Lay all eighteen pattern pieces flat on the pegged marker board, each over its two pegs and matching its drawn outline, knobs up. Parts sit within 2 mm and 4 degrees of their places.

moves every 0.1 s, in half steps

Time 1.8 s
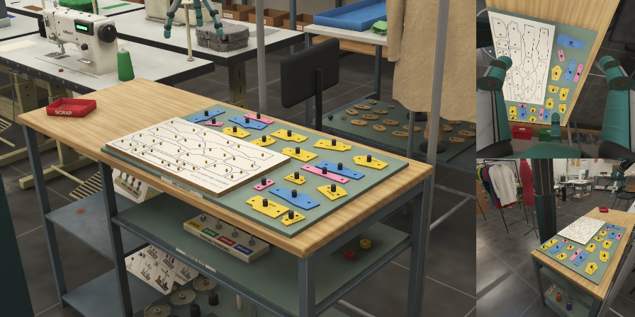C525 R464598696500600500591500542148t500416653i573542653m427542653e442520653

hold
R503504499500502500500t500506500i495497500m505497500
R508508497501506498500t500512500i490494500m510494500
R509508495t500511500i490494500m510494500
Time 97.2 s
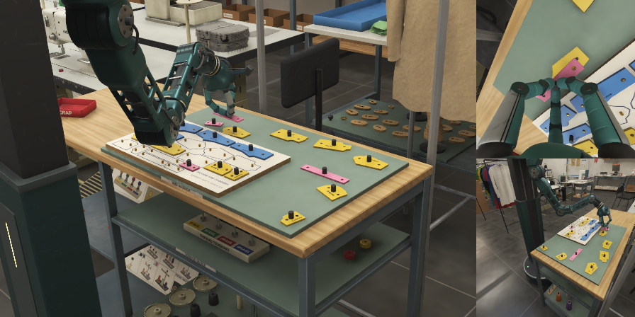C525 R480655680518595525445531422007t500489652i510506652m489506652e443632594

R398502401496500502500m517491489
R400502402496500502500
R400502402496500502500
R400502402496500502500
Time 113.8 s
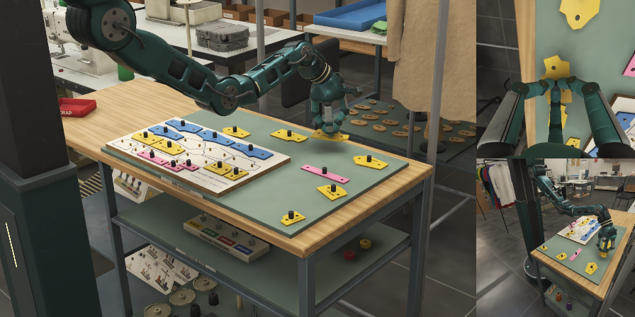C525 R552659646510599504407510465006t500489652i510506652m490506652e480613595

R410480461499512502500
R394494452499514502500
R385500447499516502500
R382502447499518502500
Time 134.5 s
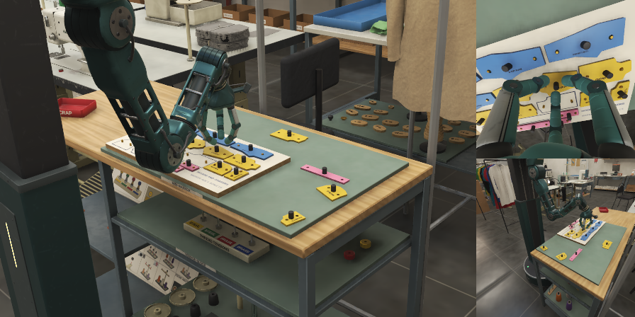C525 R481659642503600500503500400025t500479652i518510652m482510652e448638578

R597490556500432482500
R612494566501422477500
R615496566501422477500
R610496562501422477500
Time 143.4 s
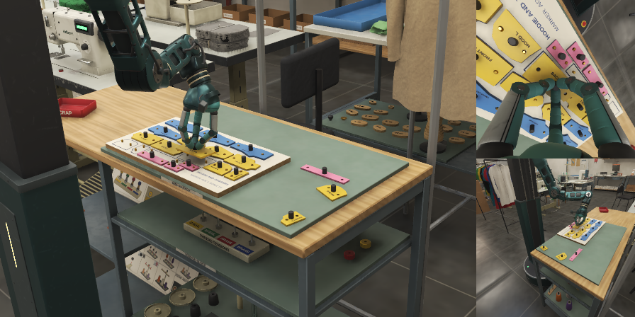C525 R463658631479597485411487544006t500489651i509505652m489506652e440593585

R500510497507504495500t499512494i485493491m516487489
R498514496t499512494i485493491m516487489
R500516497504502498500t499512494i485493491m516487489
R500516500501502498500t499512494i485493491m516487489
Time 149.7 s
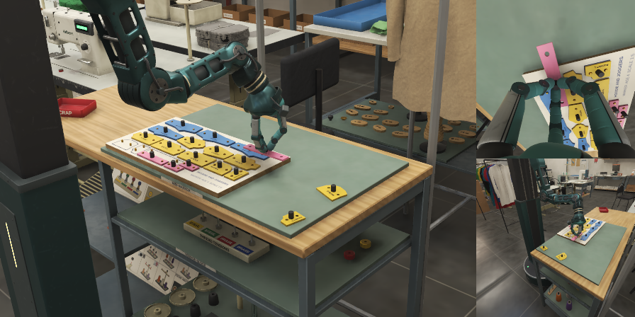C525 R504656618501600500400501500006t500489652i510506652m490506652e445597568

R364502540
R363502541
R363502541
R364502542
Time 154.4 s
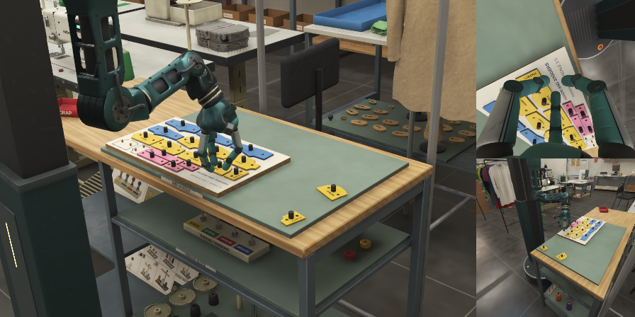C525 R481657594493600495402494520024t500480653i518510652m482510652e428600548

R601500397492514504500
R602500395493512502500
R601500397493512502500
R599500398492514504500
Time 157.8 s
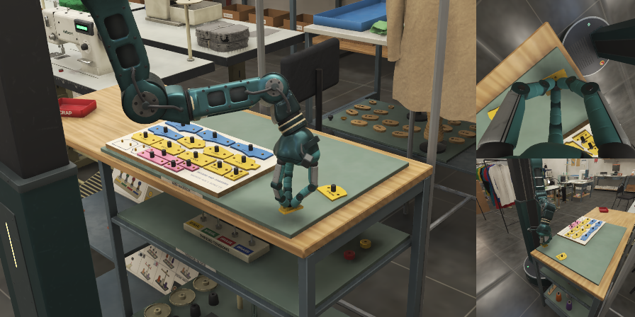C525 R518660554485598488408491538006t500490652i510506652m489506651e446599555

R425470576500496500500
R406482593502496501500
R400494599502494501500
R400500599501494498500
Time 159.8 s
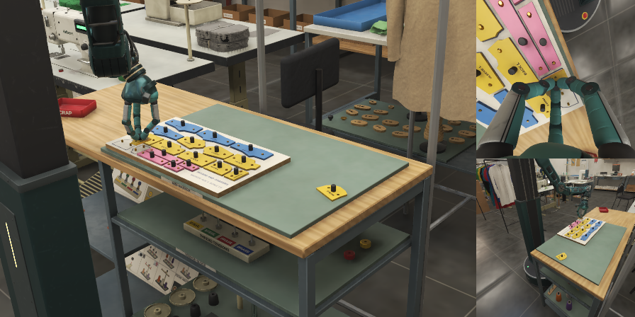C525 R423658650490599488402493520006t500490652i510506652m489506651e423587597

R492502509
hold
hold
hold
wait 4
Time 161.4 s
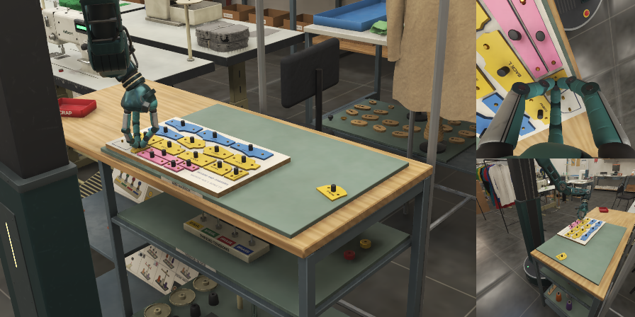C525 R422664651490599488402492519008t500489652i511506652m488507652e422585599

R500504500t500499500
Rt500498500i501501500m499501500
Rt500498500i502501500m498501500
Rt500497500m498501500
Rt500497500m498501500
R500496500t500497500m498501500
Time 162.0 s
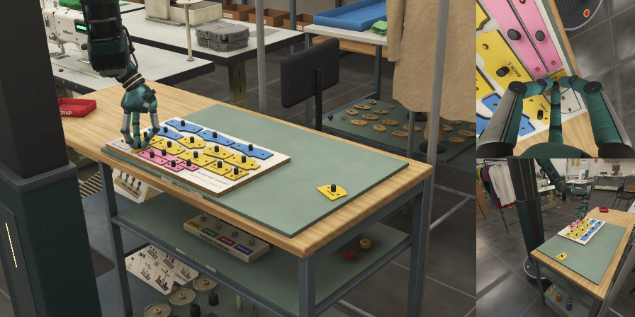C525 R422664651490599488402492519014t500486652i513508652m486508652e422585600

R500490500t500496500i501501500m497502500
R500484500t500495500i503502500m497502500
R501480498
R510480495t500497501i503502501m499501501
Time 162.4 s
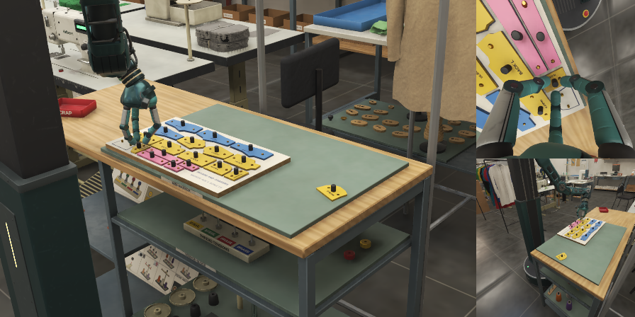C525 R422660651490599488402492519022t500481652i516509652m483510652e422586598

R526482485
R564486465503502500500i501501500
R599490445505504497500
R618494432505506497500
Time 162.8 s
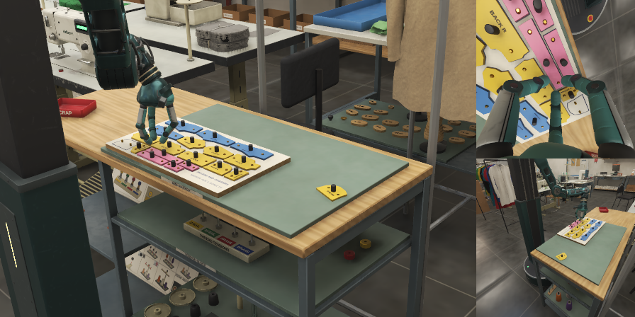C525 R438658642491599491402493521024t500479653i517510652m483510653e428592588

R622498430507506498500
R625500430507504498500
R623502432505504497500
R622502433504504495500
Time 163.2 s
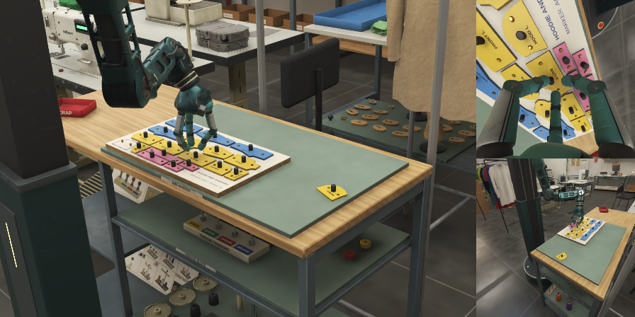C525 R465658627491600496403492524024t500479653i517510652m483510653e435598572

R623500432507506495500
R623500432507506495500
R623502432505504497500
R623500432505504497500
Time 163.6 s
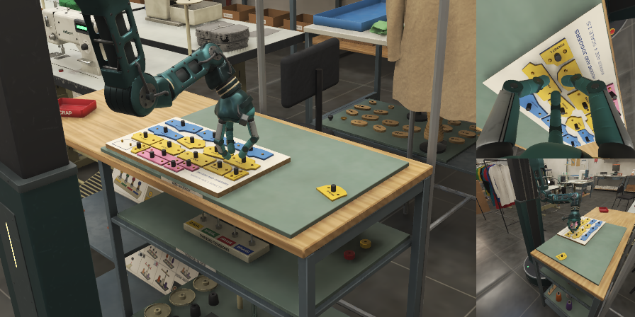C525 R491658612493600501404493527024t500479653i517510652m483510653e439599564

R622500433507504495500
R624500434505504494500
R625500433505506494500
R625500433505506497500
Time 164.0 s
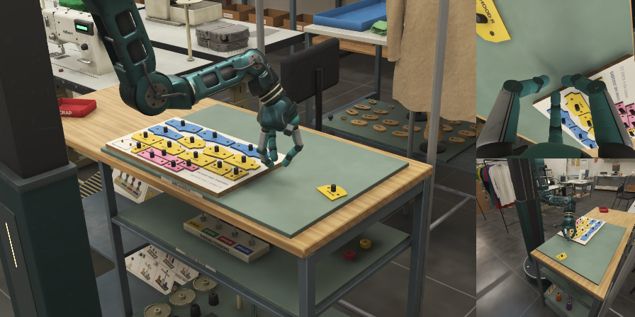C525 R517657597495600505405494531024t500479653i517510652m483510653e446598563

R622502436505504497500
R613502441505504497500
R599502448504504495500
R576504460504504495500
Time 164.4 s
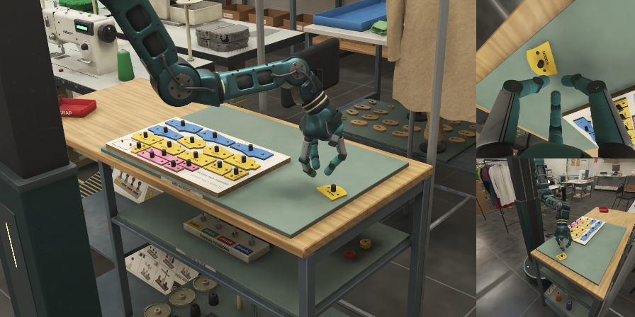C525 R540658585497600509406494533024t500479653i517510652m483510653e462593564

R553506471
R530504486
R514502496
R504502498
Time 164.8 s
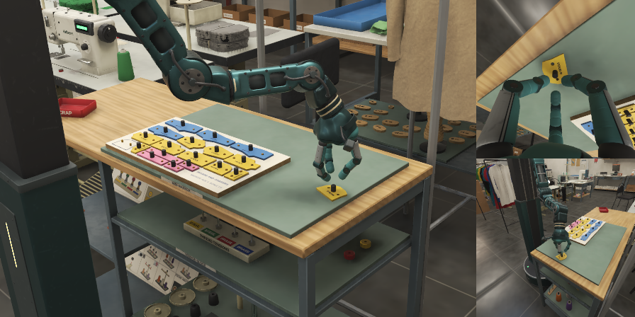C525 R546659582498599510406495534024t500479653i517510652m483510653e468591563

hold
R500500500
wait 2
R500506500
R500512500501500498500
R500520500
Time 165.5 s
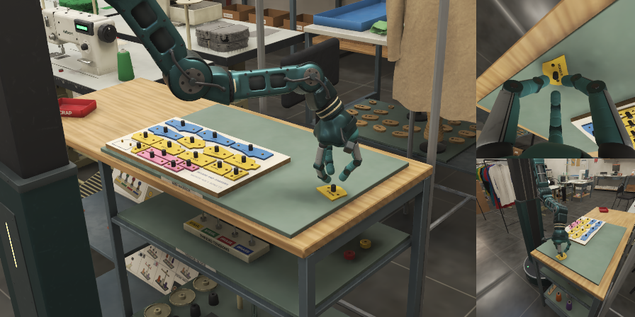C525 R546660582498599510406495534024t500479653i517510652m483510653e468591563

R498526499t500503500i498499500m503498500
R500526500t500505500i496498500m505497500
R500524500t500505500
R500518500t500505500i496498500m505497500
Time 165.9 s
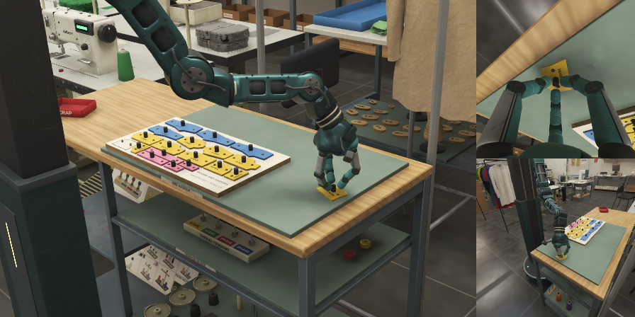C525 R546666582499599510406495534016t500484653i515508652m486508653e469590564

R500510500t500505500i496498500m505497500
Rt500505500i496498500m505497500
Rt500501500i496497500m501499500
R500502500t500504498i495497498m506497497
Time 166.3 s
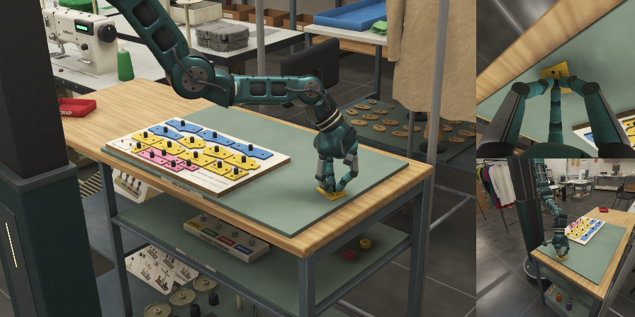C525 R546667582499599510406495534009t500487653i512507653m489506654e470590564

Rt500509495i489494493m512493492
Rt500513493i485491490m517490489
R500500500t500510495i488493493m513492492
R500494500
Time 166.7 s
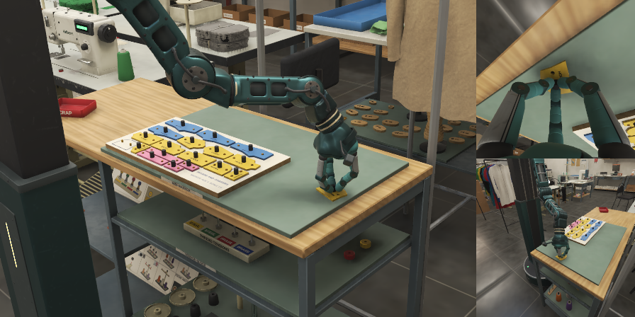C525 R546667582499599510406495534007t500489652i511506652m490506653e470590564

R500486500
R500480500
R497474500
R493470502
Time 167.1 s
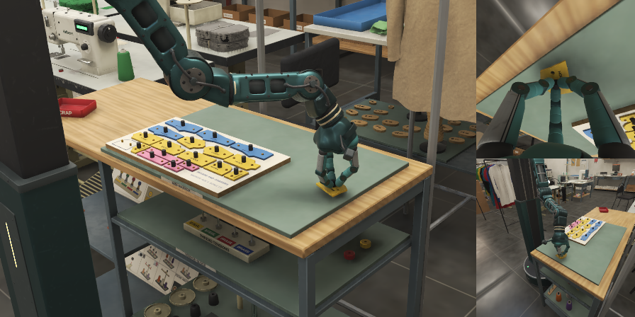C525 R546663582499599510406495534007t500489652i511506652m490506653e468591563

R484468510
R449466533502496501500
R409468554500494500500
R385482568500492500500t500510495i488493492m513492492
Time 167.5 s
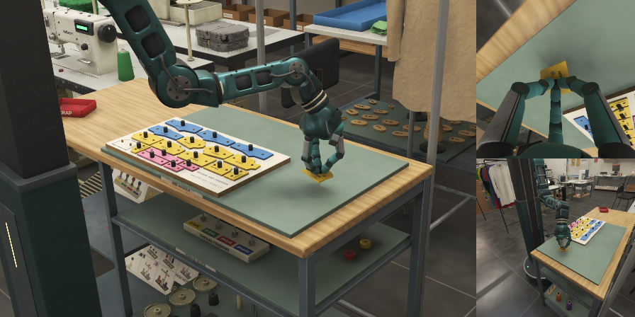C525 R536656588499599510405495532007t500489652i511506652m490506653e458595563

R376494573499492502500t500511494i486492491m515491490
R374500574499492502500t500513493i484491490m517490489
R374502574500490500500i484490489
R374502574502490501500m517490489
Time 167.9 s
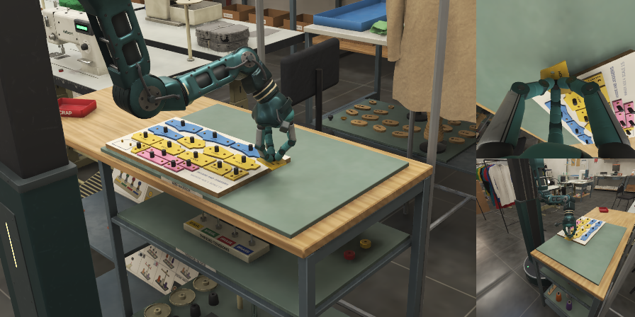C525 R509655604499600509403496525006t500489652i511506652m491505652e442599561

R377502574500492503500t500513493
R376500576499492502500
R376500576499492502500
R373502576502490501500
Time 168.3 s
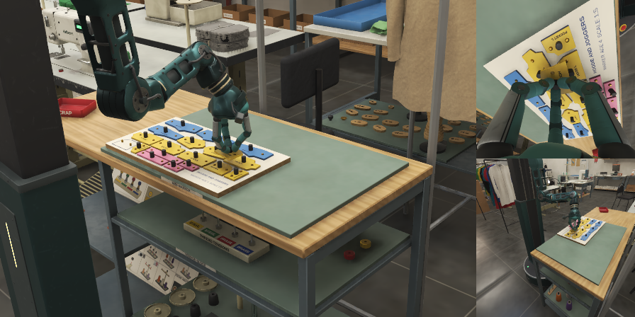C525 R482655620498600509402497520006t500489652i511506652m491505652e435600560

R373502576502490501500
R376502576500492503500
R376500576499492502500
R374500577499490502500
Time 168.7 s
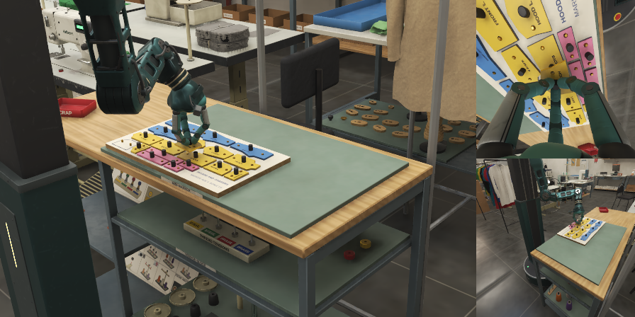C525 R456655636498600508401497513006t500489652i511506652m491505652e432599568

R374500577500490503500
R374500577500492503500
R377500574500492500500
R386502566500492500500
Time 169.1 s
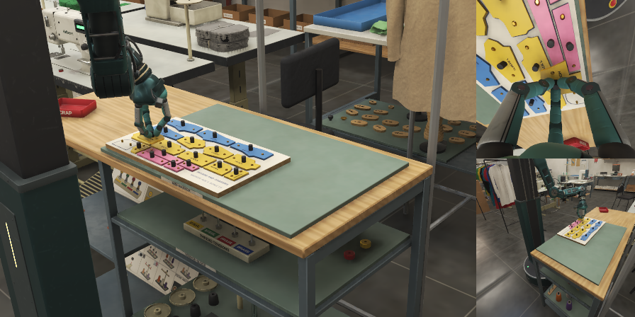C525 R429656652498600508400497507006t500489652i511506652m491505652e425594584

R401506558500492503500
R430508543
R454508527
R476506513500498500500
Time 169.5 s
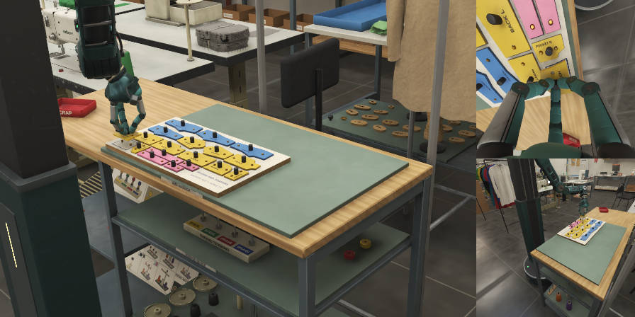C525 R413657662497600507400496503006t500489652i511506652m491505652e417587596

R489504507
hold
R500500503502500501500
hold
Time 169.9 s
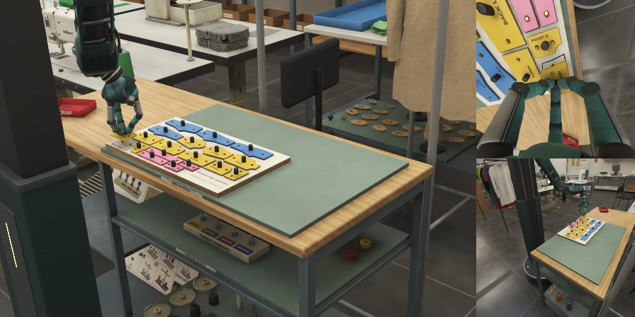C525 R411658663497600508400496503006t500489652i511506652m491505652e416586597

R501498498
hold
hold
R500500500
hold
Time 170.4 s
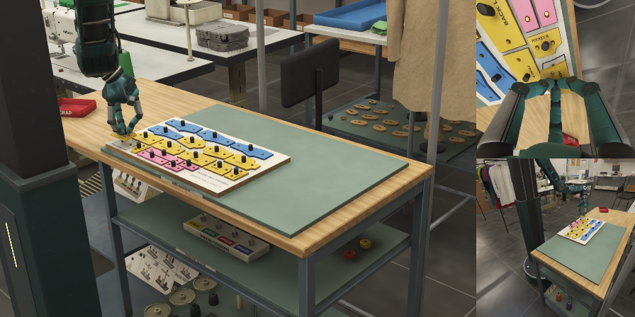C525 R411658662497600508400496503006t500489652i511506652m491505652e416586597

hold
R500506500
R501512498500502497500
R501514498
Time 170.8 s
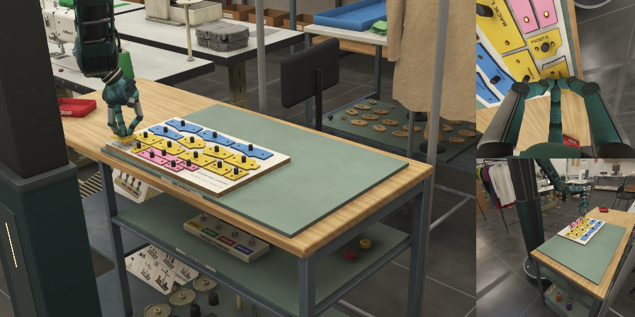C525 R411659662498600508400497503006t500489652i511506652m491505652e416586598

R498516499
R500518500
R501518498t500510495i488493493m513492492
R501514498t500503499i496497498m504497498
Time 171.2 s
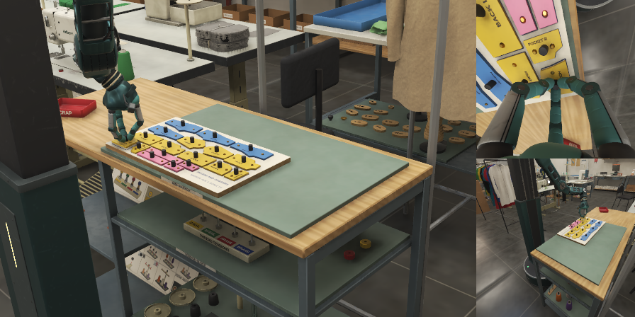C525 R411663662498600507400498503007t500489652i511506652m491505652e415585599

R500510500t500499500i501500500m499500500
Rt500499500
R500502500t500498500i501501500m499501500
Rt500498500i502501500m498501500
Rt500497499i503502499m497502499
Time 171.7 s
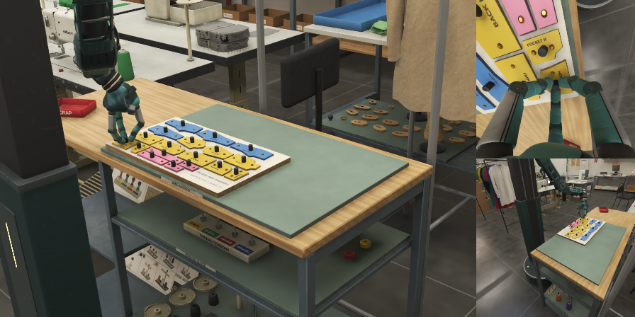C525 R411664662498600508400498503012t500486652i513507652m488507653e415584599

Rt500496500
Rt500497500i502501500
Ri499500500
R500496500t500498500
R500490500t500494500i502501500m496502500
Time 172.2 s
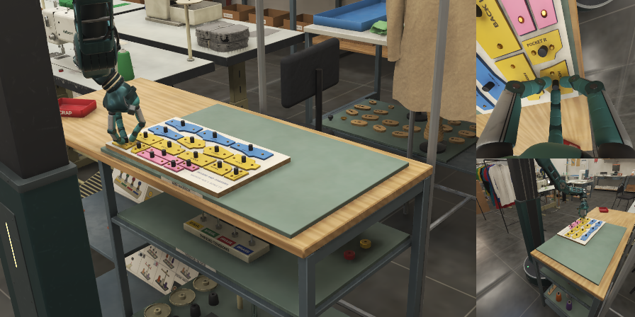C525 R411664662498600508400498503017t500483652i514508651m486508652e415584599

R500482500t500490501i508505501m491505501
R501478498t500487501i513508501m487508501
R505476497500502500500t500489500i512507500m489507500
R513474490500506500500i508504500m493504500
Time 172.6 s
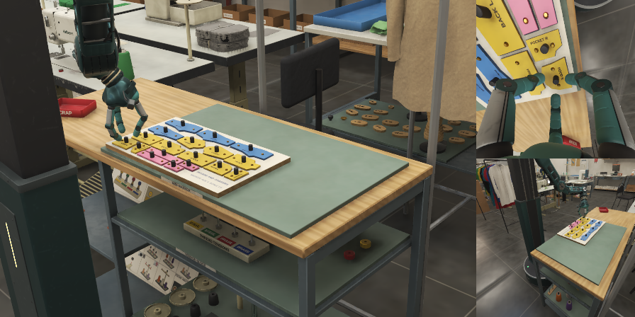C525 R412659662498600508400498504043t500469653i525515652m474515653e416586597

R541470467500514500500
R573470441499524502500
R596478424499532502500
R605486419497536500500
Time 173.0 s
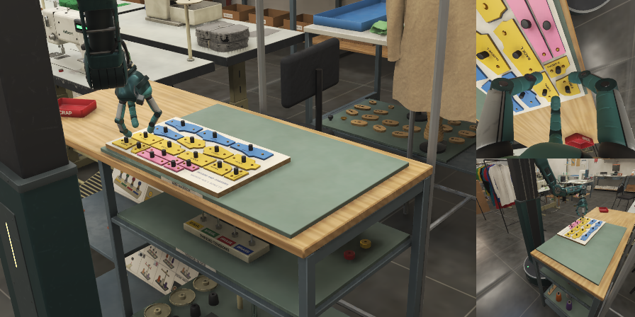C525 R425653651498600508402497520050t500466652i529517652m472516652e423593586

R608490416497536500500
R607492417497536500500
R604492418497534500500
R604492418498532499500
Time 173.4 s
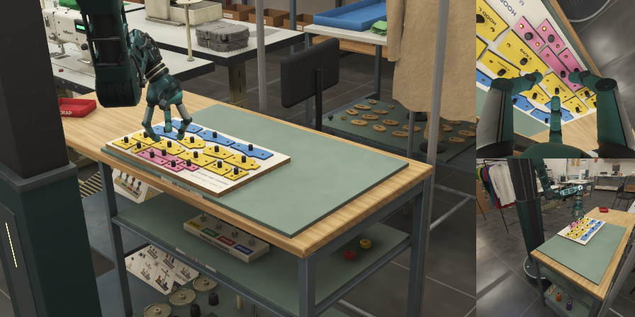C525 R448651633499600507411496545050t500466652i529517652m472516652e431598571

R607492417500534497500
R608490416498536499500
R607490417497536500500
R607492417494538500500
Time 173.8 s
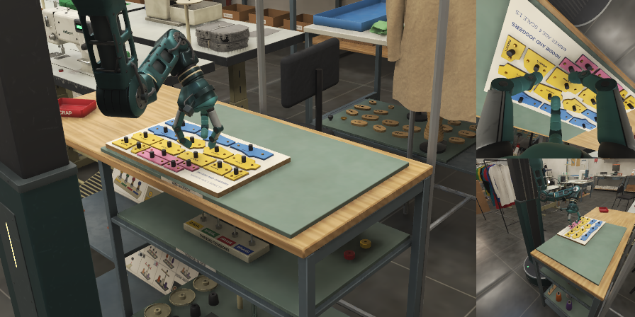C525 R471649615500600507425496566050t500466652i529517652m472516652e434599562

R608492419494538500500
R608490419494538500500
R607490420494536500500
R608492419496536499500
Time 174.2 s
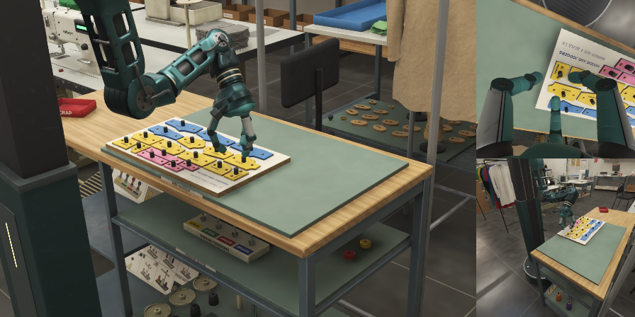C525 R493647597500600503447497585050t500466652i529517652m472516652e440599562

R610492420496536499500
R606490422496534499500
R598490428496530499500
R587492435496528499500
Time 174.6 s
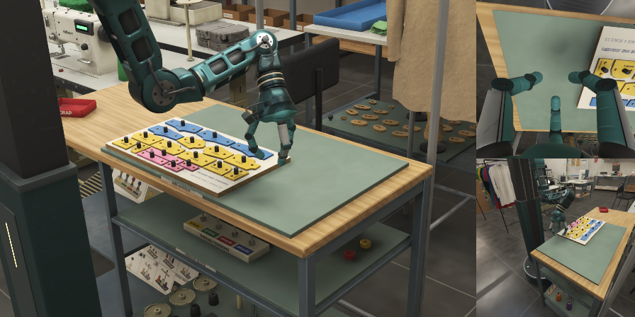C525 R515645580500600501469499595050t500466652i529517652m472516652e453596564

R568494450497522500500
R547496466498516499500
R527496481
R512498492498504499500
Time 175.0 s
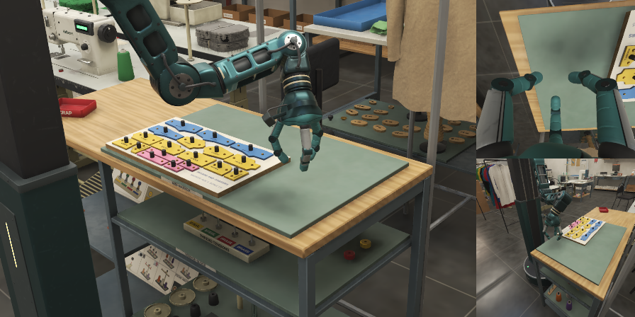C525 R526645572499600500481499598050t500466652i529517652m472516652e462593565

R504498498
hold
hold
hold
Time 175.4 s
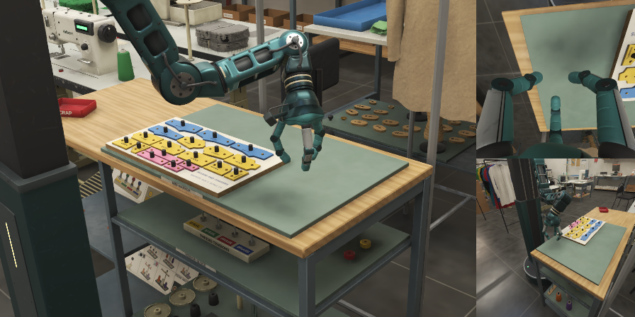C525 R526644571500600500482500598050t500466652i529517652m472516652e462593565

hold
hold
hold
hold
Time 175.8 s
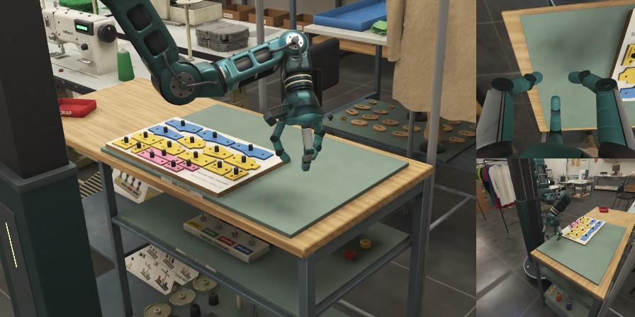C525 R526644571500600500482500598050t500466652i529517652m472516652e462593565

hold
hold
hold
hold
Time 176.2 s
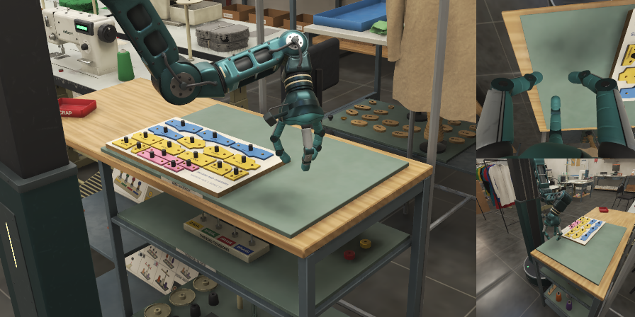C525 R526644571500600500482500598050t500466652i529517652m472516652e462593565

done
